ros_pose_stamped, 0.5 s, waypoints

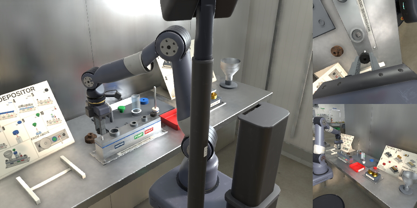R 411 195 1031, 0 -1 -100, -100 6 0, 29. Base. Camera -495 692 1647, 67 -59 -45, -67 -74 -2
pose: {position: {x: 0.4113, y: 0.1945, z: 1.0308}, orientation: {x: 0.686, y: -0.728, z: 0.004, w: 0.001}}
gripper: {position: 0.0287}
base: {forward: 0.0000, left: 0.0000, turn_left: 0.000}

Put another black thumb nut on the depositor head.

pose: {position: {x: 0.4110, y: 0.1923, z: 1.0097}, orientation: {x: 0.686, y: -0.728, z: 0.004, w: 0.001}}
gripper: {position: 0.0197}
base: {forward: 0.0000, left: 0.0001, turn_left: 0.000}
